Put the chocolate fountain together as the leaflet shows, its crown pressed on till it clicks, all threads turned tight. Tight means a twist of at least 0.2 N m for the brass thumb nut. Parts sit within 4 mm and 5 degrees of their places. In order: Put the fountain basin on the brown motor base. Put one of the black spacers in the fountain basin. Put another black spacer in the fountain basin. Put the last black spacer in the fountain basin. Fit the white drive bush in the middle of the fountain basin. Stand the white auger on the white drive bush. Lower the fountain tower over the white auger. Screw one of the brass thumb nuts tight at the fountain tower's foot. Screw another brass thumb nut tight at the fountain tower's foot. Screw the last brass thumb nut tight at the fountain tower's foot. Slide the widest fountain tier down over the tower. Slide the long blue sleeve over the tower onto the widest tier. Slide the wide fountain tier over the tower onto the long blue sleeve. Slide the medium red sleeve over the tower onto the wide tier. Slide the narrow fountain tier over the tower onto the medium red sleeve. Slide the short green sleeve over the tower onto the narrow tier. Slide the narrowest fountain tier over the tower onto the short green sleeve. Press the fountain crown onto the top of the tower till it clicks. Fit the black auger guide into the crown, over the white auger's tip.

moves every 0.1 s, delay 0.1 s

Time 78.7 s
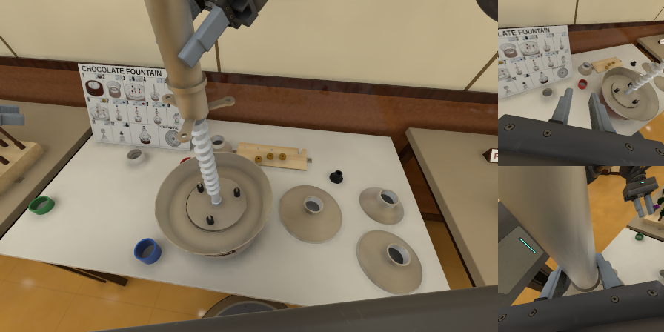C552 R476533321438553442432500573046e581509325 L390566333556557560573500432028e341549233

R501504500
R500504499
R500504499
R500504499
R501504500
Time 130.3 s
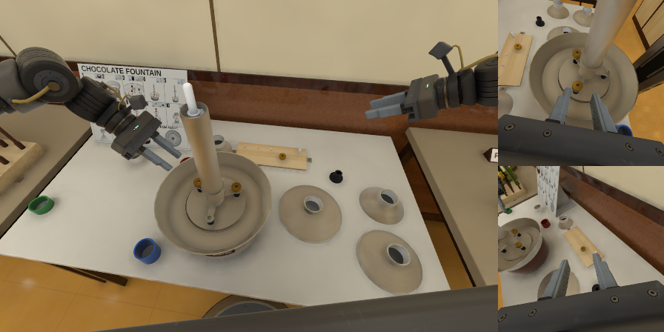C552 R572589363433562541552500585039e650544282 L449601335572567482474501403033e363553291

R461553523499496497500e474503548 L446461498501471496500
R463553522499496497500 L445463497501470496500
R463555522498496497500 L443465497500469496500
R464555522499496497500 L442467496500468496500
R464556522499496497500 L440467496501467496500
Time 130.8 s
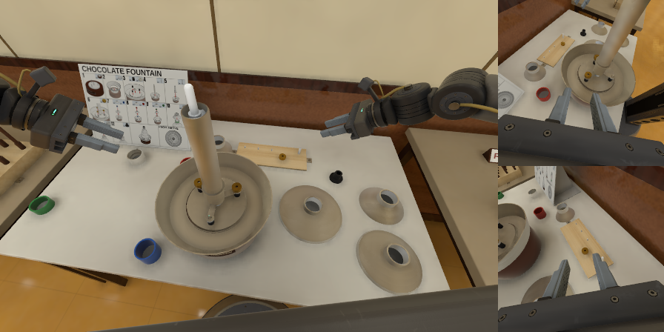C552 R556612373434566535546500589039e639547301 L425585335576563516518502402033e347552266

R465556520499497498500 L441468495501467496500
R468553518499497498500 L444470495501470496500
R473550515e466526525 L450472496501473497500
R481539511 L462479498500480498500
R488529507 L473485498500486499500
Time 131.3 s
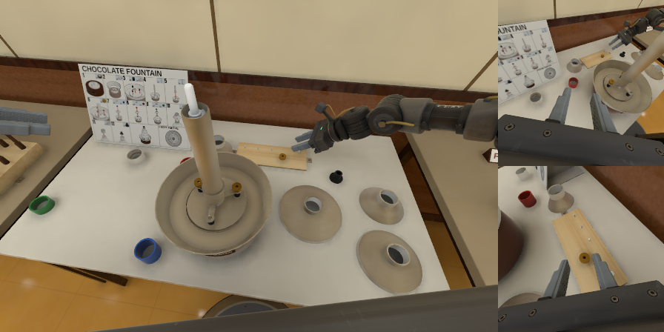C552 R540638382434569529541500591039e621560318 L397570332561558553565501424033e341550237

R495514503 L487492499500493499500
R498505501
R500500500
hold
hold
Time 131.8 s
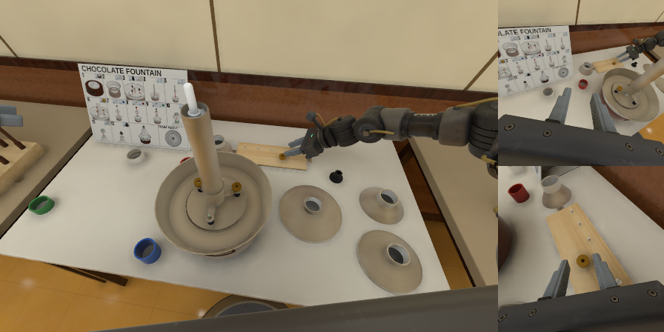C552 R536646384434569530541500591039e617564321 L390566332555557561575500434033e341549232

R497508502 L500500500
R493516503
R490522504
R490521504
R492519503
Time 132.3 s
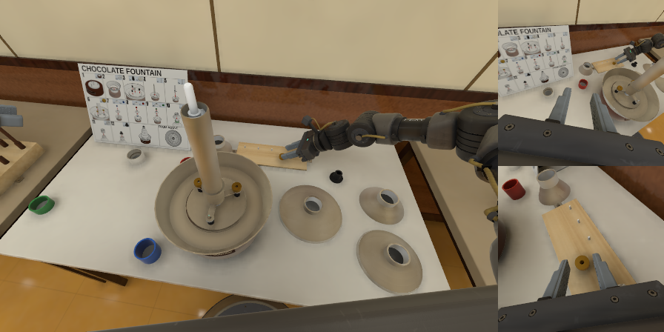C552 R534652385434569530541500591039e614568322 L390566332555557561575500433033e341549232

R494514502
R497508501
hold
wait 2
R501500500500500500461
hold
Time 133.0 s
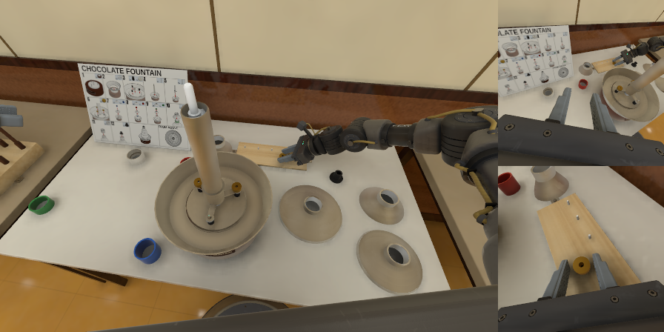C552 R532657386434569530541500591039e610572324 L390566332555557561575500433033e341549232

hold
hold
hold
hold
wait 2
R500490500
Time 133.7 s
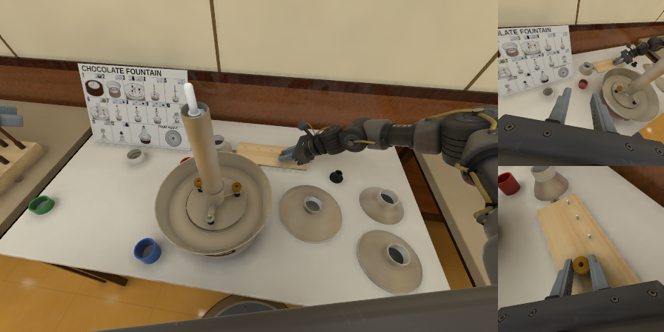C552 R532657386434569530541500591026e610572323 L390566332555557561575500433033e341549232

R500480500
R499468501
R500465500
R500467500
R500477499
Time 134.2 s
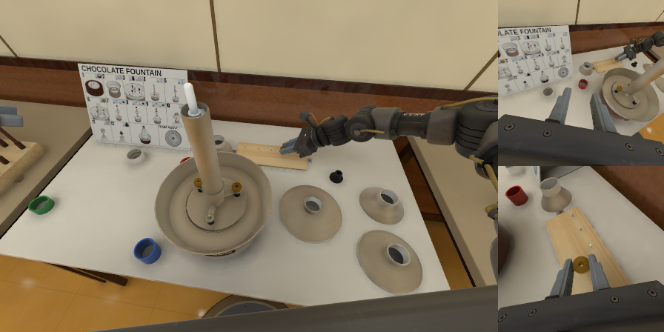C552 R532645386435569530542500591026e613566323 L390566332555557561575500433033e341549232

R500488500
R500495500
R500499500
hold
hold
B496500496
